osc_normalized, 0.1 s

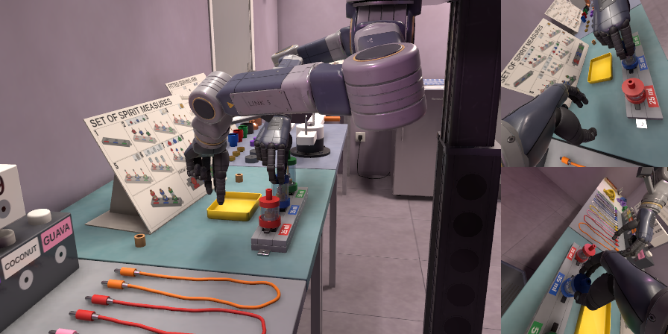R 298 80 113, 0 0 -100, 7 100 0, 36, tips 14 20 124, 24 71 125, 7 71 125, -10 43 56, -22 42 51. L 393 269 133, 0 0 -100, -50 87 0, 52, tips 15 -13 124, 23 -80 125, 6 -80 125, -10 -41 66, -22 -39 59. Base. Camera 98 1115 447, 24 -93 -28, -97 -24 -4

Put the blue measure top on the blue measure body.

[0.000, 0.000, 0.000, 0.001, 0.000, -0.185, 0.57, 0.000, 0.000, 0.000, 0.000, 0.000, 0.000, 0.000, 0.000, 0.000, 0.000, 0.000, 0.000, 0.000, 0.000, 0.000, 0.000, 0.000, 0.000, 0.000, 0.000, 0.000, -0.08, 0.000, 0.000, 0.000, 0.000, 0.000, 0.000, 0.000, 0.000, 0.000, 0.000, 0.000, 0.000, 0.000, 0.000, 0.000, 0.000, 0.000, 0.000]
